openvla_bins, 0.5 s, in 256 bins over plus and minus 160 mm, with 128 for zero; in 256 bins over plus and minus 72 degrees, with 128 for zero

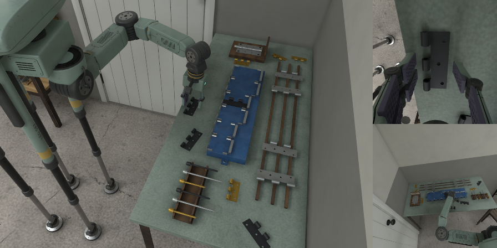R 26 -93 1208, -6 65 76, 92 32 -20, 54. Base. Camera 869, 0 -67 -75

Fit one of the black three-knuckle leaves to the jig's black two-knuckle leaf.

128 134 134 129 128 128 71 128 128 128
